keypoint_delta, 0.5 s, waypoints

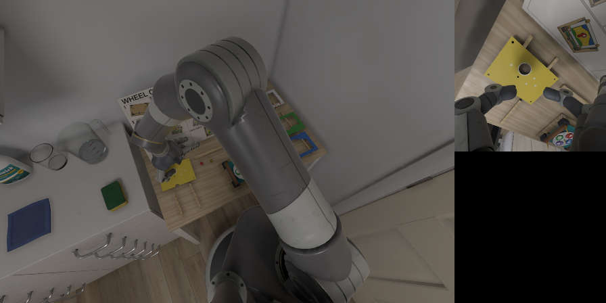R -215 797 348, 6 100 6, 48 -8 87, 46, tips 0 -36 158, 30 125 157, 0 33 160, -30 125 157. Base. Head 20 62. Camera 860, 0 88 47, 100 0 0

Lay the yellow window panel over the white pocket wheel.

R499505472532497492440504496t500500500i500500500m500500499r500500500 B500500500
